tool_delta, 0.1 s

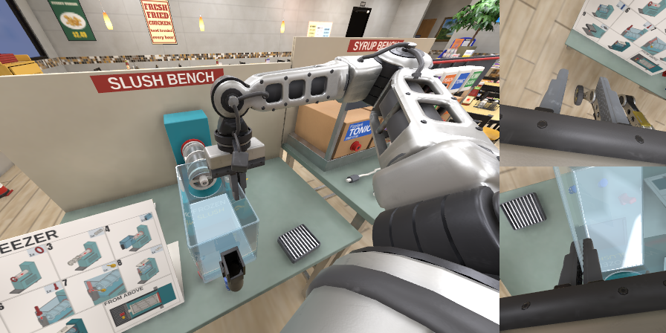R -25 281 271, 3 100 -8, -91 0 -41, 4. L -472 209 -131, -13 94 32, 77 -10 63, 38. Base. Head -39 37. Camera 575, 0 60 80, 100 0 0

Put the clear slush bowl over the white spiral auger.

R477500495499500500496 L500500500 B500500500
